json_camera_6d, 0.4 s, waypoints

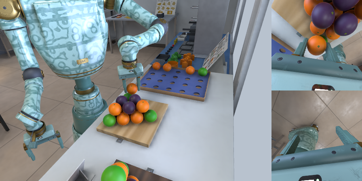R -396 273 779, 6 85 53, -87 31 -39, 110. L -18 -8 836, 7 84 54, -98 15 -11, 53. Base. Camera 1385, -6 -85 -53
{"right": {"position": [-0.396, 0.273, 0.779], "rotation": [0.495, 0.434, -0.753, -0.867, 0.309, -0.391], "gripper": 0.110}, "left": {"position": [-0.018, -0.008, 0.836], "rotation": [0.171, 0.521, -0.836, -0.983, 0.148, -0.109], "gripper": 0.053}, "base": [0.000, 0.000, 0.000]}

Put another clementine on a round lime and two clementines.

{"right": {"position": [-0.396, 0.273, 0.779], "rotation": [0.495, 0.434, -0.753, -0.867, 0.310, -0.391], "gripper": 0.110}, "left": {"position": [-0.037, 0.019, 0.830], "rotation": [0.145, 0.522, -0.841, -0.987, 0.130, -0.090], "gripper": 0.051}, "base": [0.000, 0.000, -0.001]}
